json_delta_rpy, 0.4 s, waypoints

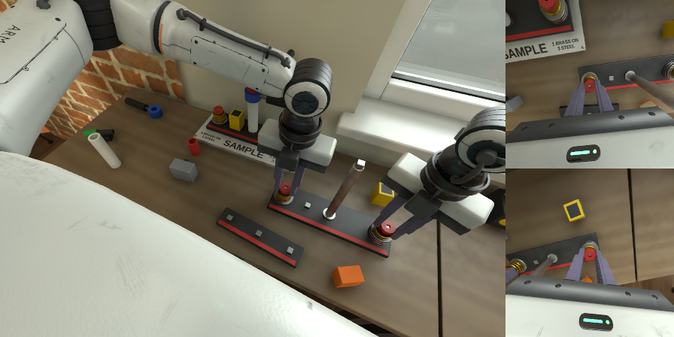R 426 -127 62, 0 0 -100, -33 -94 0, 27. L 414 96 63, 0 0 -100, 6 -100 0, 25. Base. Head 28 54. Camera 135 34 514, 52 28 -81, 47 -88 0

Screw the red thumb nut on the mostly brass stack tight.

{"right": {"position": {"x": -0.2, "y": -0.1, "z": 0.1}, "rotation": {"roll": 0.0, "pitch": 0.0, "yaw": -54.2}, "grip": 0.00}, "left": {"position": {"x": 0.4, "y": -0.9, "z": 0.0}, "rotation": {"roll": 0.0, "pitch": 0.0, "yaw": -52.4}, "grip": 0.00}}
